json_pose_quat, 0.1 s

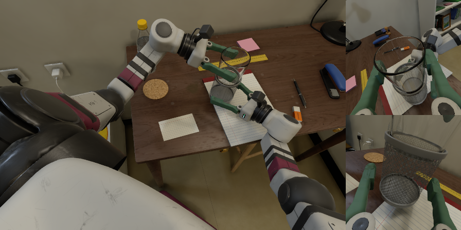R 524 116 87, 19 98 -12, 98 -19 -1, 100. L 525 127 202, 36 -88 -30, -92 -38 1, 77. Camera 105 38 604, 41 28 -87, 57 -82 0
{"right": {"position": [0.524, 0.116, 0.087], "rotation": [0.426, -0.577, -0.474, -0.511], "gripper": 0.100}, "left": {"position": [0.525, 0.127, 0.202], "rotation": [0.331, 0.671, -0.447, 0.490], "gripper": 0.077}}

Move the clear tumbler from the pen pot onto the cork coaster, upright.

{"right": {"position": [0.525, 0.119, 0.087], "rotation": [0.424, -0.578, -0.475, -0.511]}, "left": {"position": [0.524, 0.127, 0.203], "gripper": 0.060}}
